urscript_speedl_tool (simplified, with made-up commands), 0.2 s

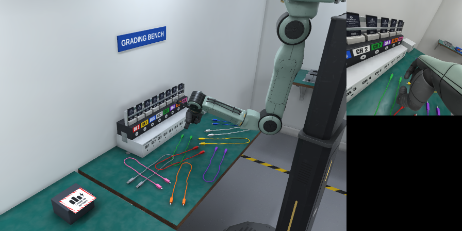R 93 730 1341, -23 97 10, 37 0 93, 14, tips 22 33 129, 23 79 131, 8 53 89, -13 48 80. Base. Camera 860, 1 45 90, 100 -2 0

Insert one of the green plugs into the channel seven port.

speedl(in_tool([0.022, 0.050, 0.089, -0.30, 0.04, 1.17]), a=5)
rq_move(225)
set_thumb([0.000, 0.000, 0.000])
set_index([0.000, 0.000, 0.000])
set_middle([0.000, 0.000, 0.000])
set_ring([0.000, 0.000, 0.000])
set_base([0.000, 0.000, 0.00])
